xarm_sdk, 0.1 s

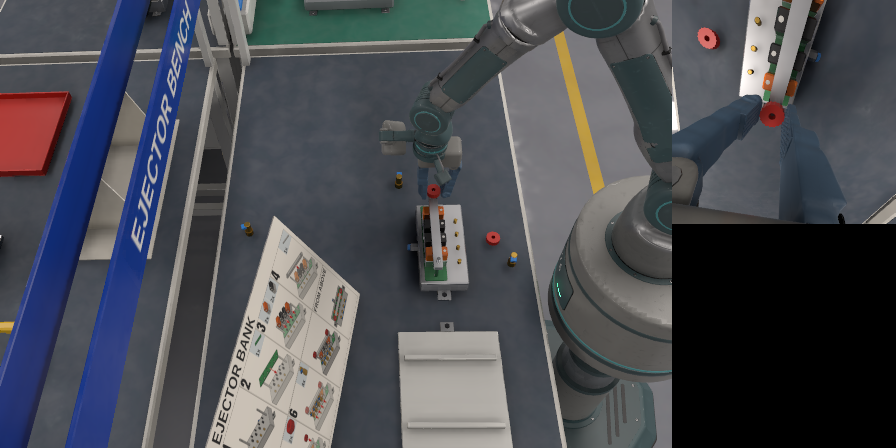R 464 -106 114, 0 0 -100, 99 14 0, 28. Base. Camera 442 728 1227, 15 -54 -83, -98 -18 -6
arm.set_servo_cartesian([463.8, -105.9, 113.6, -180.0, -0.2, 98.1])
arm.set_gripper_position(269)
base.move(0.0, 0.0, 0.0)

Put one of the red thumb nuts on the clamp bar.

arm.set_servo_cartesian([462.7, -112.9, 111.4, -180.0, 0.3, 70.1])
arm.set_gripper_position(168)
base.move(-0.1, 0.2, 0.0)
